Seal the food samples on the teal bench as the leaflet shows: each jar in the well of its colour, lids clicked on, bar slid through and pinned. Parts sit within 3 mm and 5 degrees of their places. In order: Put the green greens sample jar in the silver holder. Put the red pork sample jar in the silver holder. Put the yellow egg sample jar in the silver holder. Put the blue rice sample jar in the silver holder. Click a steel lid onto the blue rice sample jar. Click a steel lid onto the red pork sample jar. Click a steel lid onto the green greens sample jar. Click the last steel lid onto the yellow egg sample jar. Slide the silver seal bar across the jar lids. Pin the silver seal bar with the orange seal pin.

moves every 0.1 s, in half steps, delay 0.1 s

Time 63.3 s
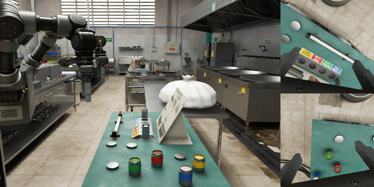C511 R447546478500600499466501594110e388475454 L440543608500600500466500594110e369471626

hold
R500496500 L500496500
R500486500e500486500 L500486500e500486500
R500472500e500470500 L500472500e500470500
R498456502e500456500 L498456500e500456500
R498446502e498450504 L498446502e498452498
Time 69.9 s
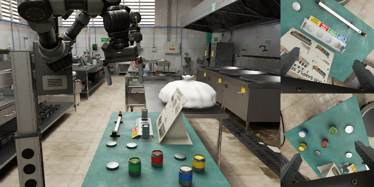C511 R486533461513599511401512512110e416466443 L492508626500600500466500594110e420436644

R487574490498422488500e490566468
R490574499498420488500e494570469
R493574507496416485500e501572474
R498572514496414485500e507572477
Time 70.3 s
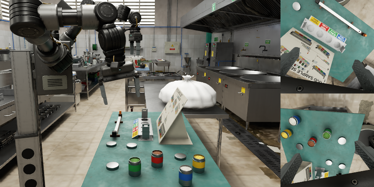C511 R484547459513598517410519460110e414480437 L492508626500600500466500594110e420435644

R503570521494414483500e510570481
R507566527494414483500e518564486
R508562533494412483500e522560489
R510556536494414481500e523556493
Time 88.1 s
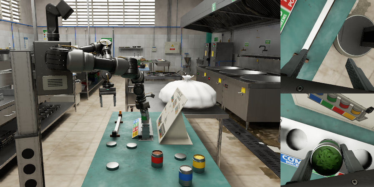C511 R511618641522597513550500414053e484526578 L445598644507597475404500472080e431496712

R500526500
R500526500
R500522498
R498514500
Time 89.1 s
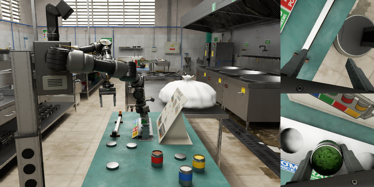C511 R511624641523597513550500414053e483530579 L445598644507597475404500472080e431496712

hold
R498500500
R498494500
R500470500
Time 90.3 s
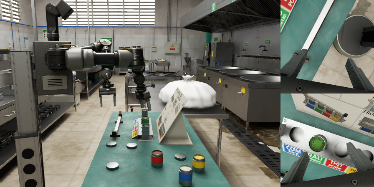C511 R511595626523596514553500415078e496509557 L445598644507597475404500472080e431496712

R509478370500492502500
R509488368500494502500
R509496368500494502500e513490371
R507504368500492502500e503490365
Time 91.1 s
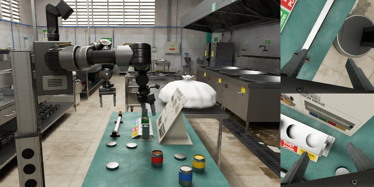C511 R515592576521596516561500421078e498507505 L445598644507597475404500472080e431496712

R508516372500492502500e460510374
R507520370500492500500e450512375
R509518370500492500500e444508384
R509520370500492500500
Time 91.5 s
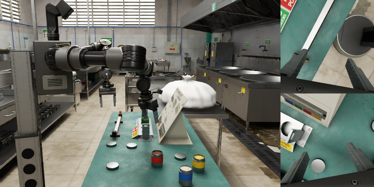C511 R516596551520597517565500424078e489509481 L445598644507597475404500472080e431496712

R508520372500494500500
R508522372500494500500
R510526374500494500500
R510530374
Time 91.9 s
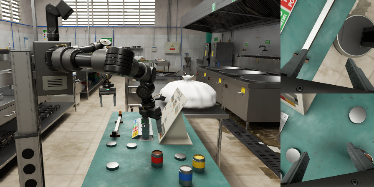C511 R518600526519597518569500427078e476511462 L445597644507597475404500472080e431496712

R509532380500496500500
R509538400
R507540430498498500500
R505528464
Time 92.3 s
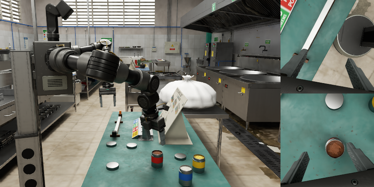C511 R519607505518597519571501429078e467514453 L445597644507597475404500472080e431496712

R504512486
hold
hold
hold
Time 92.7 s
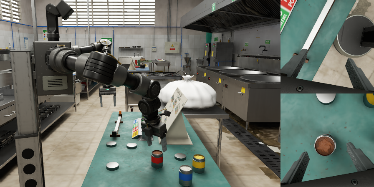C511 R520609502518597518571500429078e466515453 L445598644507597475404500472080e431496712

R501528510e511504509
R502558516e525516523
R504574519
R506568513
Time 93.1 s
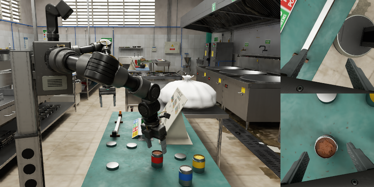C511 R520616504518597518571500429078e470517457 L445597644507597475404500472080e431496712

R505550507502500498500
R502528500502500498460
R500510500500500498460
R498502502500500500460
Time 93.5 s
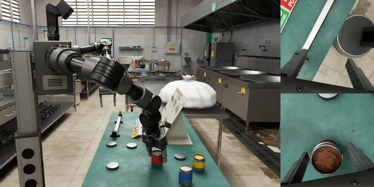C511 R521625505518597518571500429073e472521459 L445598644507597475404500472080e431496712

R500500502500500500460
R500500500500500500460
R500500500500500500490
R500496502500500500490
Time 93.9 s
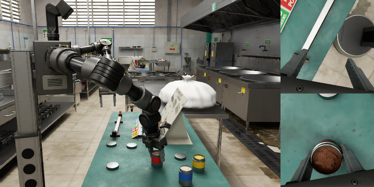C511 R521625505518597518571500429053e472521459 L445598644507597475404500472080e431496712

R499470506500500500490
R498438516
R494418544
R490418575
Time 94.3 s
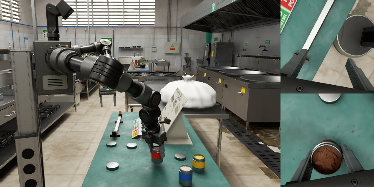C511 R521616508519596518571500429053e471517457 L445597644507597475404500472080e431496712

R489428601e540472537
R491440616e553472555
R488454622
R488460623
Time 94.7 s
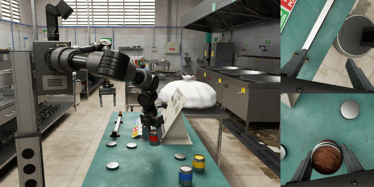C511 R519604529519597518571500429053e480512467 L445597644507597475404500472080e431496712

R486464623
R486466623
R488470625e557482606
R486474627e550482609
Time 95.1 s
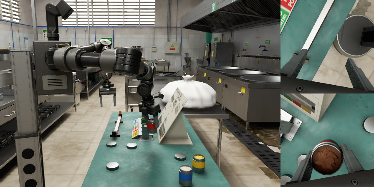C511 R516598553519597518571500429053e491510485 L445598644507597475404500472080e431496712

R485476629e545486617
R486480627e537486620
R486484627
R486490627
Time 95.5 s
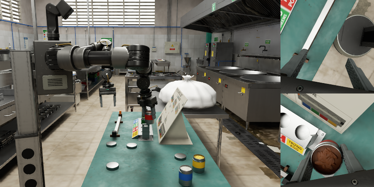C511 R514594577518597518571500429053e499507508 L445598644507597475404500472080e431496712

R488496627
R488508627
R486522625
R487538619
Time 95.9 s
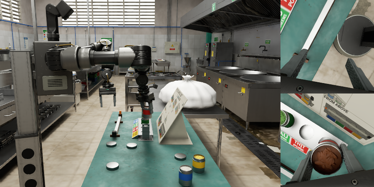C511 R512595602518597518571500429053e501509533 L445597644507597475404500472080e431496712

R489562599
R492584580
R494588548e483560556
R497576524e488546531
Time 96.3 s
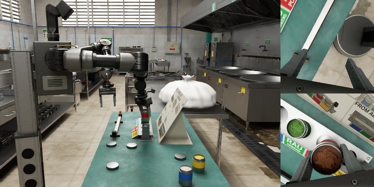C511 R510610619518597518571500429053e497519550 L445598645507597475404500472080e431496712

R501546504
R500520498
hold
hold
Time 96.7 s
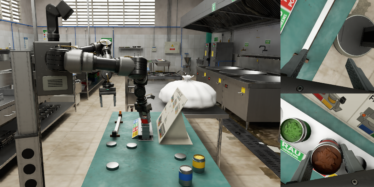C511 R510616619519597518571500429053e497523552 L445597644507597475404500472080e431496712

hold
R500506502
R500514502
R498522502
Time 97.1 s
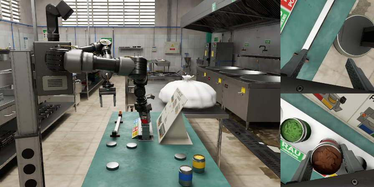C511 R510617620519597518571500429053e496524552 L445598644507597475404500472080e431496712

R500524500
R500526500
R500524500
R498520500
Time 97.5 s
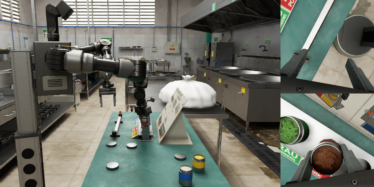C511 R510622620519597518571500429053e496527553 L445598644507597475404500472080e431496712

R498514498
R498508498
hold
hold
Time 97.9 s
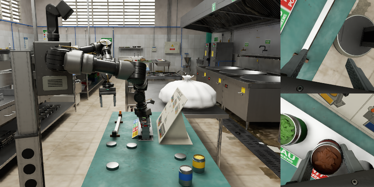C511 R510624620519597518571500429053e495529553 L445598644507597475404500472080e431496712

hold
R500500500500500500513
hold
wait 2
R498484500
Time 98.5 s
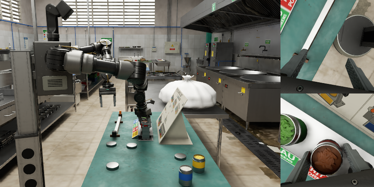C511 R510624620519597518571500429066e495529553 L445598644507597475404500472080e431496712

R498456500
R502426498500500500512
R505406491
R512398473500502502500
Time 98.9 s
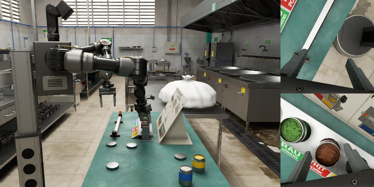C511 R510612619519596518571500429076e497521551 L445598644507597475404500472080e431496712

R523398448
R534414422500504500500
R545434401500506500500
R549456387500508502500
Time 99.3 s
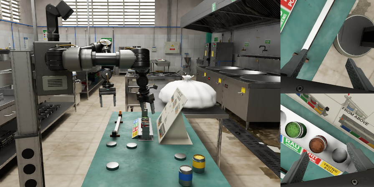C511 R516595606519596518569500428078e500509536 L445598644507597475404500472080e431496712

R551472384500506502500e503474396
R552482382500506500500e497480395
R554492382498506500500e491486396
R552500378498508500500
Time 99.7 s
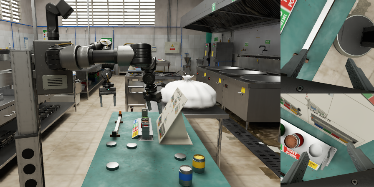C511 R526591584520597517566500425078e500506515 L445598644507597475404500472080e431496712

R554502380500508500500
R554508380500508500500
R552514380500508500500
R552514382500510500500
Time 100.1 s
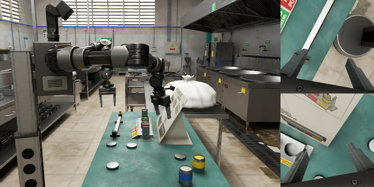C511 R537593557520597516561500421078e496507497 L445597644507597475404500472080e431496712

R551516384500510500500e476504434
R553516384500508500500
R554518382498508500500
R552520382500508500500
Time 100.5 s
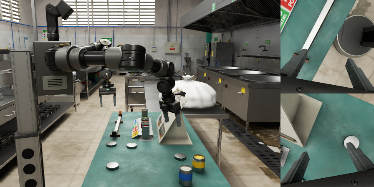C511 R546596537521597515557500418078e492508486 L445598644507597475404500472080e431496712

R551520384500508498500
R552522382500506498500
R551524384498506500500
R553526384500506500500
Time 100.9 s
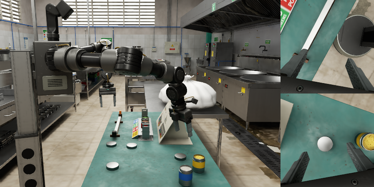C511 R556600515521597514553501415078e489511480 L445597644507597475404500472080e431496712

R553530386500506500500
R547536399
R538540424498502498500
R526534453498502498500
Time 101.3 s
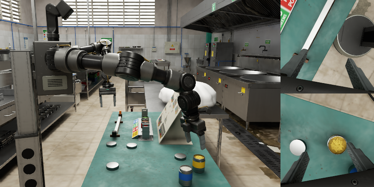C511 R565607495522597514551501414078e491517485 L445597644507597475404500472080e431496712

R512518481
hold
hold
hold
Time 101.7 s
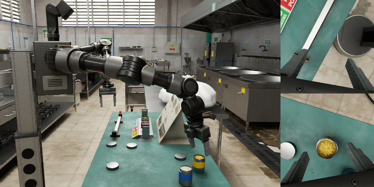C511 R566609492522597513551500414078e492519487 L445598644507597475404500472080e431496712

R500530502
R499560506
R501578508
R505570509
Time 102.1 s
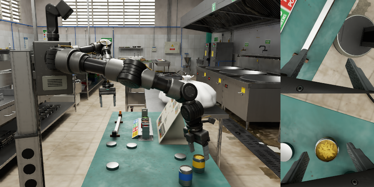C511 R566618493522597513551500414078e493526491 L445597644507597475404500472080e431496712

R504550502
R502530500500500500460
R502512500500500498460
R500504502500500500460
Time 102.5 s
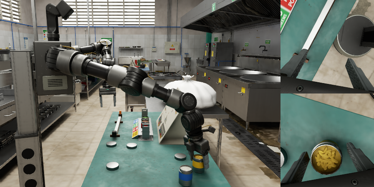C511 R567625494522597513551500414070e493533497 L445598644507597475404500472080e431496712

R500500500500500500460
R500500500500500500460
R500500500500500500490
R498494502500500500490
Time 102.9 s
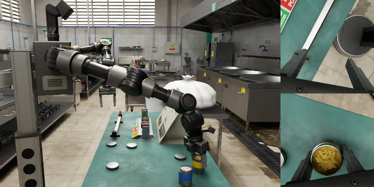C511 R567625494522597513551500414053e493533497 L445598644507597475404500472080e431496712

R495466507500500500490
R490432519500498500500
R476406545500496500500
R459400571500492500500e480412433
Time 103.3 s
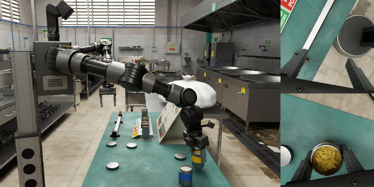C511 R565615497522597513551500414053e492523488 L445598644507597475404500472080e431496712

R448404590500490500500
R445410598500488500500
R445418602500488502500
R444420604502486502500
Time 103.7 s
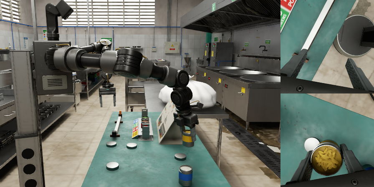C511 R555598515522596514557499418053e489510480 L445598644507597475404500472080e431496712

R440426605502486502500
R438432609500484500500
R437438613500484502500
R437444615500484502500e519466543
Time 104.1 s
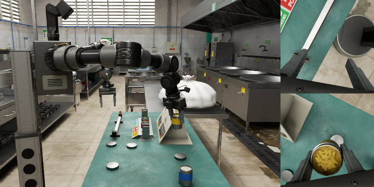C511 R543583538520596517566499425053e489503482 L445597644507597475404500472080e431496712

R436452619502484502500e520466549
R434462619500482502500
R432472620500482500500
R432480622500484500500
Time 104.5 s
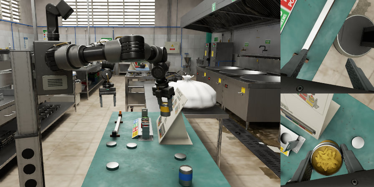C511 R532577558518597519573499432053e494498492 L445598644507597475404500472080e431496712

R432492624502484500500
R432506622500484502500
R435532615500484502500e522510594
R440556607500486500500
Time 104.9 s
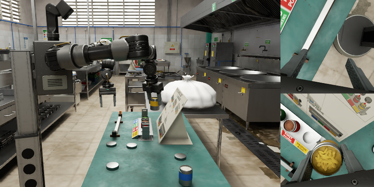C511 R519578582516597520580500440053e498498510 L445597644507597475404500472080e431496712

R450584588500486500500
R459606569502488500500
R472622547502490500500
R482626528502492500500
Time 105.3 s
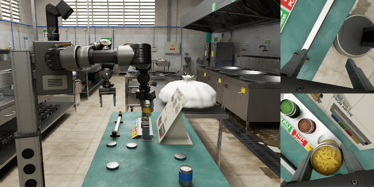C511 R511597597514597522585500447053e501510524 L445598644507597475404500472080e431496712

R492614515500492500500
R495590505
R500552500
hold
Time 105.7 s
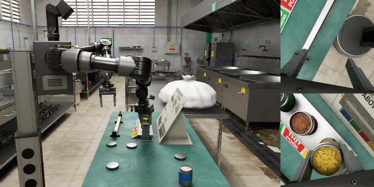C511 R510616599513597522587500450053e500523528 L445598644507597475404500472080e431496712

R502500498
hold
hold
R498508500
R498516502e499504504
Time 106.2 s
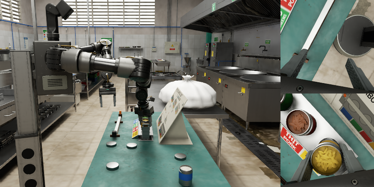C511 R510616599513597522587500450053e500523528 L445598644507597475404500472080e431496712

R498524502
R500524500
R500526500
R500524500
